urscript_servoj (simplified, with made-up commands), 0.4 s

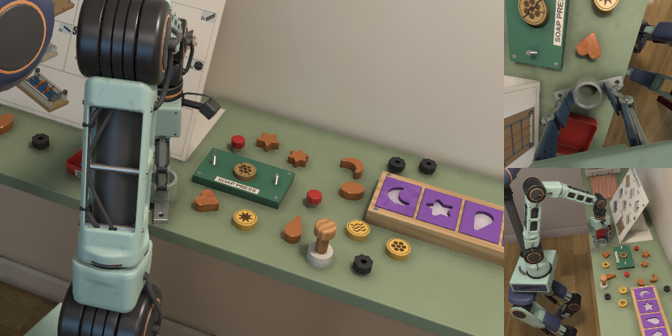R joints -20 9 9 115 -2 56 83, 385 185 971, 0 0 -100, -81 -58 0, 66. Torso joints 293. Camera -412 -400 1794, 70 36 -62, 51 -85 9
servoj([-0.3416, 0.1585, 0.1493, 2.0045, -0.0263, 0.9789, 1.4529])
rq_move(134)
set_torso([0.293])

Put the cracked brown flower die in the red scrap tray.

servoj([-0.2790, 0.1550, 0.1403, 1.8950, -0.0307, 1.0905, 1.1417])
rq_move(152)
